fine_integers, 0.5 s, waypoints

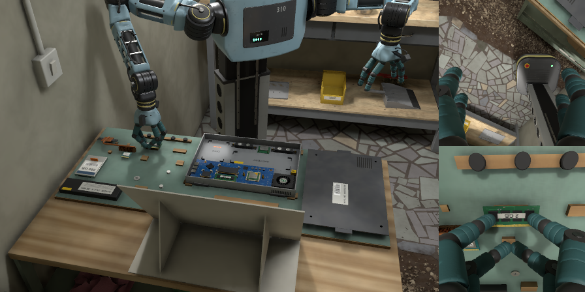R 211 -479 47, 11 -8 -99, 57 82 0, 36, tips 18 -27 131, 19 26 131, -19 6 126, -19 -8 126. L 415 268 219, 0 0 -100, 0 -100 0, 112, tips 19 66 131, 19 -66 131, -19 -66 131, -19 66 131. Base. Camera 1407 -665 925, -75 27 -60, 36 93 -3
21091,-47939,4707,8963,28705,-667,3639,1830,-2663,13108,1857,2596,13119,-1857,551,12602,-1857,-773,12596,41487,26801,21897,-31378,-6,3,11170,1857,6610,13105,1857,-6605,13105,-1857,-6606,13105,-1857,6613,13102,0,0,0

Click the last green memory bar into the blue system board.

35794,-35630,8053,8841,28740,-650,2163,1831,-1211,12707,1857,472,12417,-1857,276,12484,-1857,-488,12482,41480,26834,21893,-31390,-4,-18,11170,1857,6610,13105,1857,-6605,13105,-1857,-6605,13105,-1857,6613,13102,1,1,-1
